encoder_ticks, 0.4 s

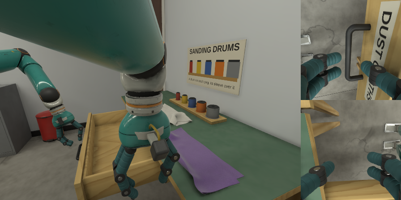R joints 110 56 -92 94 -77 77 59, 508 -143 932, -2 -1 -100, -100 0 2, 46, tips 0 -32 145, 12 31 147, -12 31 147. L joints 6 102 -28 142 -128 44 66, 290 331 802, 27 -13 -95, 96 -1 27, 27, tips 0 23 145, 12 -21 146, -12 -21 146. Torso joints 452. Base. Camera 449 -355 1160, 31 91 -28, 94 -33 -5
3295,2681,1006,3120,1166,2928,2724,46,0,-32,145,12,31,147,-12,31,147,2117,3212,1734,3664,592,2547,2800,27,0,23,145,12,-21,146,-12,-21,146,452,0,0,2048

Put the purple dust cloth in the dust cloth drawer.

3295,2682,1007,3120,1166,2928,2724,46,0,-32,145,12,31,146,-12,32,147,2156,3238,1741,3655,717,2558,2740,26,0,23,145,12,-21,146,-12,-21,146,451,0,0,2048
